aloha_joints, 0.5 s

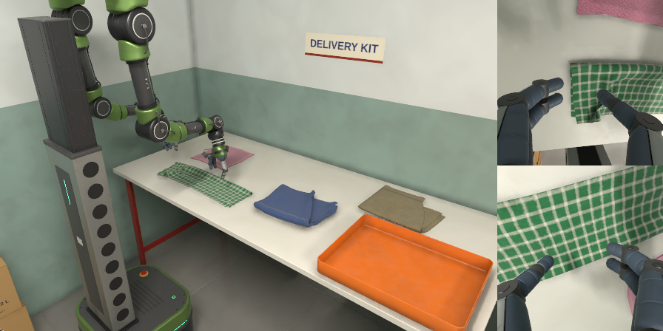R joints -5 -1 84 -25 -90 -72, 443 -207 893, 6 23 -97, 20 95 24, 70, tips 0 -44 145, 12 42 146, -12 43 146. L joints 10 -1 81 51 -86 74, 463 174 908, 9 -19 -98, 4 -98 19, 45, tips 0 31 145, 12 -30 146, -12 -30 146. Torso joints 842. Base. Camera -662 -1437 1704, 66 61 -43, 67 -74 -2
[0.177, -0.014, 1.414, 0.894, -1.502, 1.298, 0.35, 0.000, 0.031, 0.145, 0.012, -0.030, 0.146, -0.012, -0.030, 0.146, -0.082, -0.023, 1.465, -0.443, -1.572, -1.251, 0.55, 0.000, -0.044, 0.145, 0.012, 0.042, 0.146, -0.012, 0.043, 0.146, 0.842, 0.000, 0.000, 0.000]

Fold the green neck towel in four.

[0.177, -0.014, 1.414, 0.895, -1.503, 1.298, 0.35, 0.000, 0.032, 0.145, 0.012, -0.030, 0.147, -0.012, -0.031, 0.146, -0.404, 0.079, 1.277, -0.546, -1.666, -1.051, 0.56, 0.000, -0.044, 0.145, 0.012, 0.042, 0.146, -0.012, 0.043, 0.146, 0.842, 0.000, 0.000, 0.000]
